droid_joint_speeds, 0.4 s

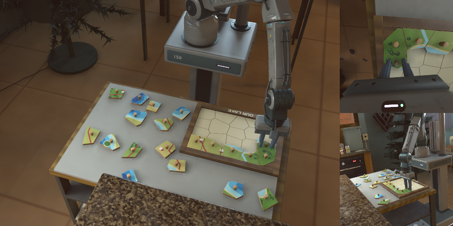R joints -54 52 -18 94 23 38 15, 474 365 825, 0 0 -100, 16 -99 1, 30. Torso joints 543. Base. Camera 1381 305 1864, -66 -22 -72, -32 95 0

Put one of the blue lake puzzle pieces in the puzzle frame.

[0.03, -0.21, -0.03, 0.20, -0.04, 0.00, -0.06, 0.73, 0.000, 0.000, 0.000, 0.000]
